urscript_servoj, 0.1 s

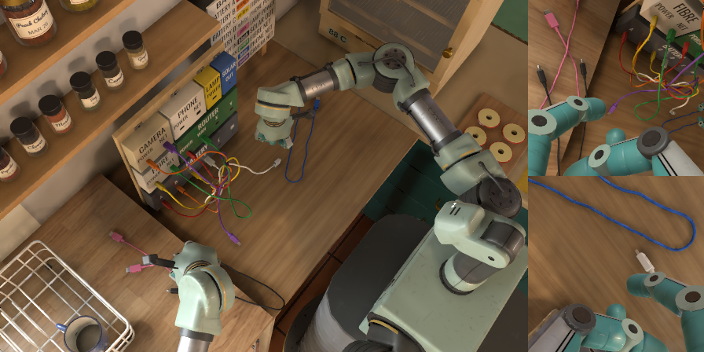R joints 99 25 -103 87 -126 108 95, 564 -165 125, 8 -20 -98, -37 90 -22, 28, tips 0 29 102, 17 9 147, -16 9 147. L joints 117 69 -93 129 -113 84 7, 464 255 300, 53 -28 -80, 67 -44 60, 28, tips 0 -29 102, 16 -9 146, -16 -10 147. Torso joints 389. Base. Camera 148 435 1333, 27 -36 -89, -77 -64 2
servoj([1.7220, 0.4337, -1.8036, 1.5209, -2.1957, 1.8842, 1.6584]) # right
rq_move(204) # right
set_thumb([0.000, 0.029, 0.102]) # right
set_index([0.017, 0.009, 0.147]) # right
set_middle([-0.016, 0.009, 0.147]) # right
servoj([2.0487, 1.2013, -1.6181, 2.2545, -1.9732, 1.4599, 0.1303]) # left
rq_move(204) # left
set_thumb([0.000, -0.029, 0.102]) # left
set_index([0.016, -0.009, 0.146]) # left
set_middle([-0.016, -0.010, 0.147]) # left
set_torso([0.389])
set_base([0.000, 0.000, 0.0000])

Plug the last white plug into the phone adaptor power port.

servoj([1.6272, 0.4190, -1.7668, 1.4654, -2.2103, 1.8594, 1.8182]) # right
set_middle([-0.016, 0.010, 0.147]) # right
servoj([2.0238, 1.3204, -1.6151, 2.1708, -1.9579, 1.4351, 0.0281]) # left
set_index([0.017, -0.009, 0.147]) # left
set_middle([-0.016, -0.009, 0.147]) # left
set_base([0.000, 0.000, 0.0002])
